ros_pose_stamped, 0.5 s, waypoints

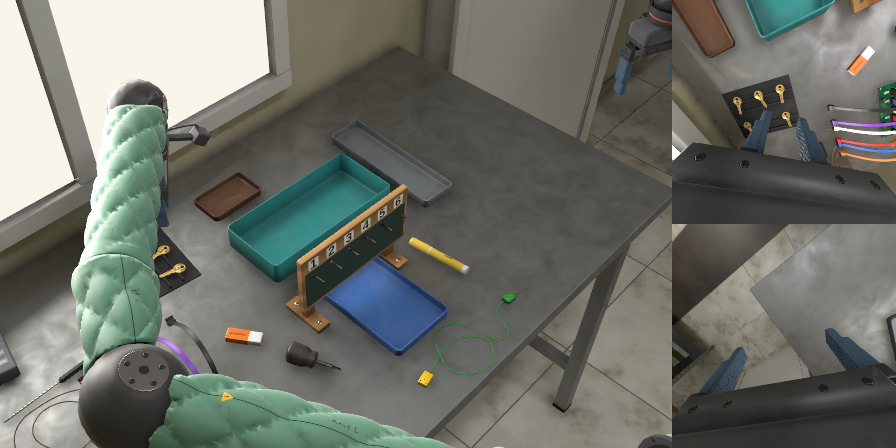R 734 -336 243, 0 0 -100, 0 100 0, 110. L 847 552 170, 0 0 -100, -96 26 0, 36. Base. Camera -135 668 1093, 64 -28 -71, -41 -91 -1
right_pose: {position: {x: 0.7340, y: -0.3362, z: 0.2426}, orientation: {x: 0.000, y: -1.000, z: 0.001, w: 0.001}}
right_gripper: {position: 0.1100}
left_pose: {position: {x: 0.8474, y: 0.5522, z: 0.1705}, orientation: {x: 0.607, y: -0.795, z: -0.001, w: 0.002}}
left_gripper: {position: 0.0356}
base: {forward: 0.0000, left: 0.0000, turn_left: 0.000}

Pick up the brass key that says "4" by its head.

right_pose: {position: {x: 0.7340, y: -0.3359, z: 0.2430}, orientation: {x: 0.000, y: -1.000, z: 0.001, w: 0.000}}
left_pose: {position: {x: 0.9062, y: 0.6095, z: 0.0914}, orientation: {x: 0.789, y: -0.615, z: 0.000, w: -0.001}}
base: {forward: 0.0001, left: 0.0000, turn_left: 0.000}
